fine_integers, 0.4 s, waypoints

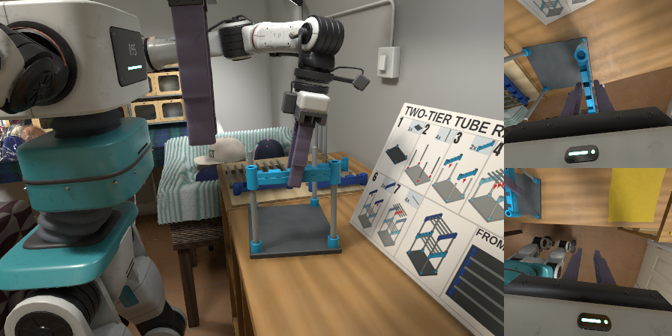R 300 -365 337, 0 0 -100, 1 -100 0, 30. L 437 -77 169, -21 1 -98, -4 -100 0, 30. Base. Camera 333 -706 406, 4 95 -32, 100 -6 -6
30029,-36478,33705,31397,80,19,2971,43651,-7655,16932,-31200,581,3253,3004,0,0,0

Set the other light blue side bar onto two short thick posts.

30009,-36453,33688,31397,79,20,2971,43685,-7472,20001,-31200,580,3255,3611,-3,0,-1
